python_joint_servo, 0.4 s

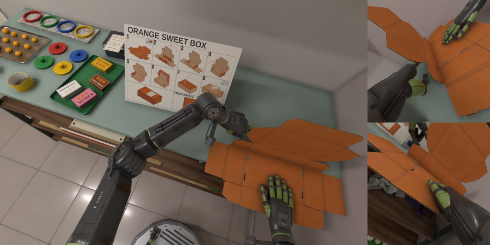R joints 14 27 -22 127 11 -71 24, 486 -147 812, 37 8 -92, 90 21 38, 29, tips 56 104 74, 27 143 98, 4 153 103, -18 144 99, -40 123 85. L joints 71 23 -50 67 81 -70 -40, 628 77 902, 18 -9 -98, -34 93 -15, 60, tips 23 -76 100, 35 -148 91, 4 -155 101, -9 -38 59, -21 -38 55. Torso joints 313. Base. Camera 276 140 1510, 43 19 -89, 51 -86 6
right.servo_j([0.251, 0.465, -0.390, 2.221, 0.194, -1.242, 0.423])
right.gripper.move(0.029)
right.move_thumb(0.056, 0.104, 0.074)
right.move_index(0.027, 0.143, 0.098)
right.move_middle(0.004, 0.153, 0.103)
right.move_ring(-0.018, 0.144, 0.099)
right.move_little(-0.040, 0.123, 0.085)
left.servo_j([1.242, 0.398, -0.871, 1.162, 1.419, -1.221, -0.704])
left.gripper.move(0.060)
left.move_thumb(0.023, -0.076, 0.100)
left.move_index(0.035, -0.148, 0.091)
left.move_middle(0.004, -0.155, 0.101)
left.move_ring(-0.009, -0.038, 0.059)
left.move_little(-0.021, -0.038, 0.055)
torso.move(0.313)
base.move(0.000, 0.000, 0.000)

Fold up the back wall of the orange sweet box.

right.servo_j([0.281, 0.460, -0.404, 2.179, 0.242, -1.305, 0.413])
right.gripper.move(0.014)
right.move_thumb(0.055, 0.104, 0.074)
right.move_index(0.027, 0.141, 0.099)
right.move_middle(0.005, 0.137, 0.117)
right.move_ring(-0.017, 0.141, 0.102)
left.servo_j([1.244, 0.395, -0.872, 1.158, 1.419, -1.221, -0.710])
left.gripper.move(0.062)
left.move_index(0.018, -0.150, 0.087)
left.move_middle(0.005, -0.156, 0.098)
left.move_ring(-0.010, -0.038, 0.059)
